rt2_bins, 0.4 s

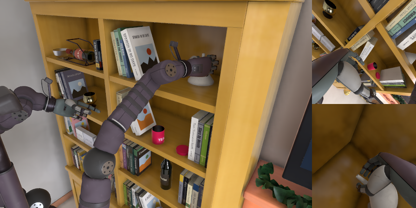R 697 -215 1733, 93 36 -6, 36 -93 7, 28, tips 15 21 140, 21 63 141, 4 64 140, -13 64 136, -27 67 121. L 320 69 1537, 44 -87 -24, -77 -50 41, 55, tips 15 7 140, 15 -90 140, 7 -35 79, -9 -32 70, -22 -32 63. Camera -112 -594 1934, 71 55 -43, 62 -79 1

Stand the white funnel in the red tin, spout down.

0 129 128 128 128 128 128 222 128 132 128 128 122 128 128 122 128 128 122 128 128 122 128 128 128 128 128 128 128 133 128 128 128 128 128 128 128 128 128 128 128 128 128 128 128
